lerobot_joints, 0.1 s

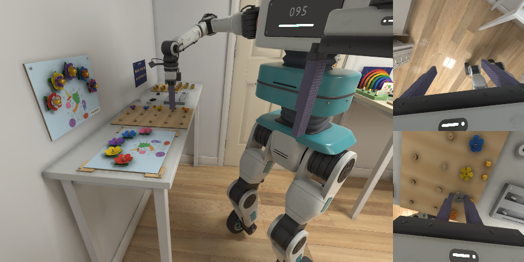R joints 76 97 -97 118 -98 71 -129, 300 -464 39, 0 0 -100, -49 -87 0, 31. L joints -34 128 38 119 116 -73 48, 386 275 217, 0 0 -100, 0 -100 0, 128. Torso joints 372. Base. Camera 686 353 352, -49 -75 -45, -84 54 2
{"right_j1.pos": 76.4, "right_j2.pos": 97.3, "right_j3.pos": -97.3, "right_j4.pos": 117.7, "right_j5.pos": -98.2, "right_j6.pos": 70.7, "right_j7.pos": -128.8, "right_grip.pos": 24, "left_j1.pos": -34.5, "left_j2.pos": 128.2, "left_j3.pos": 37.7, "left_j4.pos": 118.6, "left_j5.pos": 116.2, "left_j6.pos": -73.2, "left_j7.pos": 47.8, "left_grip.pos": 100, "t1.pos": 372.3, "forward.pos": 0.0, "left.pos": 0.0, "turn_left.pos": 0.0}

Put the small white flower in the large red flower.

{"right_j1.pos": 78.4, "right_j2.pos": 95.0, "right_j3.pos": -93.5, "right_j4.pos": 118.6, "right_j5.pos": -96.3, "right_j6.pos": 76.2, "right_j7.pos": -126.2, "right_grip.pos": 22, "left_j1.pos": -34.6, "left_j2.pos": 128.2, "left_j3.pos": 37.7, "left_j4.pos": 118.5, "left_j5.pos": 116.2, "left_j6.pos": -73.2, "left_j7.pos": 47.7, "left_grip.pos": 100, "t1.pos": 372.3, "forward.pos": 0.0, "left.pos": 0.0, "turn_left.pos": 0.0}
